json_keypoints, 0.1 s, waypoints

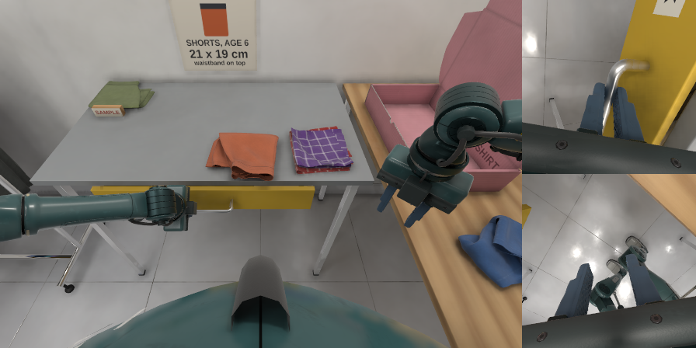R 363 -247 931, 0 0 -100, -65 -76 0, 40. L 513 208 710, 50 0 -87, 87 1 50, 12. Base. Head 0 48. Camera 109 0 1316, 67 0 -74, 0 -100 0
{"right": {"points": [362.9, -246.8, 1050.6, 382.1, -224.4, 930.5, 343.3, -269.7, 930.7]}, "left": {"points": [452.8, 208.3, 814.0, 526.8, 208.6, 718.2, 499.2, 208.4, 702.2]}, "base": [0.0, 0.0, 0.000], "head": [-0.001, 0.837]}

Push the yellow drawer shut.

{"right": {"points": [362.6, -247.3, 1051.0, 381.3, -224.8, 930.8, 342.6, -270.1, 931.1]}, "left": {"points": [454.7, 208.2, 815.6, 528.1, 208.6, 719.5, 503.2, 208.3, 704.9]}}
